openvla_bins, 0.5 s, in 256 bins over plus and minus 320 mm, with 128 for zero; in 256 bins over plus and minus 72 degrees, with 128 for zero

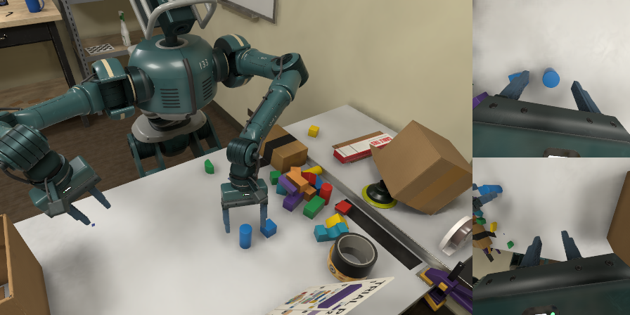R -300 113 678, 23 62 75, -72 63 -29, 40. L 24 176 842, 4 91 42, -98 12 -15, 84. Base. Camera 744, 0 -78 -63

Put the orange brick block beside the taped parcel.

128 128 128 128 128 128 93 151 96 138 127 157 152 196 128 128 128
